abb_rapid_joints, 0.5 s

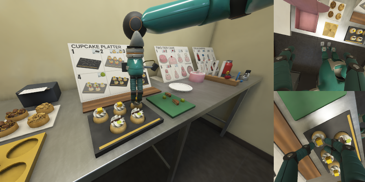R joints 81 73 -76 111 88 -77 -94, 437 -261 63, 0 1 -100, -86 51 1, 23, tips 0 -21 146, 12 21 147, -12 19 147. L joints 118 73 -60 101 -58 115 -25, 382 215 412, -1 -1 -100, 0 -100 1, 126, tips 0 75 145, 12 -74 147, -12 -74 147. Torso joints 469. Base. Head -39 24. Camera 179 -59 233, 71 -58 -41, -63 -77 0
T_ROB_R: MoveAbsJ [80.8,73.3,-75.6,110.8,88.1,-76.9,-93.8], vmax, fine, tool0;
T_ROB_R: g_MoveTo 23.5;
T_ROB_R: Set_thumb [0.0,-20.6,145.7];
T_ROB_R: Set_index [11.5,20.6,147.2];
T_ROB_R: Set_middle [-11.5,19.4,146.6];
T_ROB_L: MoveAbsJ [117.6,72.8,-59.7,100.9,-58.4,114.9,-25.4], vmax, fine, tool0;
T_ROB_L: g_MoveTo 126.1;
T_ROB_L: Set_thumb [0.0,75.1,145.4];
T_ROB_L: Set_index [11.5,-74.1,146.5];
T_ROB_L: Set_middle [-11.5,-74.1,146.5];
Set_torso [468.7];
Set_base [0.0,0.0,0.0];
Set_head [-39.4,24.0];

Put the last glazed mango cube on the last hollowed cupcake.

T_ROB_R: MoveAbsJ [83.5,73.4,-75.9,108.4,90.9,-78.4,-96.1], vmax, fine, tool0;
T_ROB_R: g_MoveTo 23.9;
T_ROB_R: Set_thumb [0.0,-20.5,145.6];
T_ROB_R: Set_index [11.5,20.9,147.1];
T_ROB_R: Set_middle [-11.5,19.2,146.8];
T_ROB_L: MoveAbsJ [117.3,72.7,-59.8,100.7,-58.6,114.8,-25.6], vmax, fine, tool0;
Set_torso [469.6];
Set_base [-0.1,-0.1,0.0];
